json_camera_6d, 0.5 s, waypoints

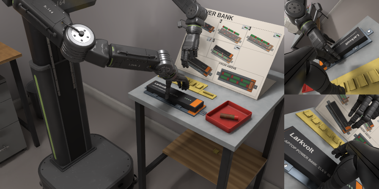R 127 -12 1213, 2 83 56, 67 -43 61, 81, tips 12 -6 104, 17 88 105, 3 87 106, -11 86 102, -23 83 88. L 195 -137 1271, 15 86 49, 46 -50 73, 55, tips 12 -5 105, 20 -73 105, 6 -73 106, -8 -34 55, -18 -33 50. Base. Camera 708, -2 -83 -56
{"right": {"position": [0.127, -0.012, 1.213], "rotation": [-0.743, -0.365, 0.561, 0.669, -0.430, 0.607], "gripper": 0.081, "thumb": [0.012, -0.006, 0.104], "index": [0.017, 0.088, 0.105], "middle": [0.003, 0.087, 0.106], "ring": [-0.011, 0.086, 0.102], "little": [-0.023, 0.083, 0.088]}, "left": {"position": [0.195, -0.137, 1.271], "rotation": [-0.876, -0.119, 0.467, 0.459, -0.501, 0.733], "gripper": 0.055, "thumb": [0.012, -0.005, 0.105], "index": [0.020, -0.073, 0.105], "middle": [0.006, -0.073, 0.106], "ring": [-0.008, -0.034, 0.055], "little": [-0.018, -0.033, 0.050]}, "base": [0.000, 0.000, 0.000]}

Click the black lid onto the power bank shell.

{"right": {"position": [0.125, -0.069, 1.174], "rotation": [-0.743, -0.366, 0.560, 0.669, -0.429, 0.607], "gripper": 0.080, "thumb": [0.012, -0.008, 0.104], "index": [0.017, 0.086, 0.106], "middle": [0.003, 0.086, 0.106], "ring": [-0.010, 0.086, 0.102], "little": [-0.023, 0.085, 0.087]}, "left": {"position": [0.195, -0.137, 1.272], "rotation": [-0.876, -0.119, 0.467, 0.459, -0.501, 0.734], "gripper": 0.055, "thumb": [0.012, -0.005, 0.105], "index": [0.020, -0.073, 0.105], "middle": [0.006, -0.073, 0.106], "ring": [-0.008, -0.033, 0.055], "little": [-0.018, -0.033, 0.049]}, "base": [0.000, 0.000, 0.000]}
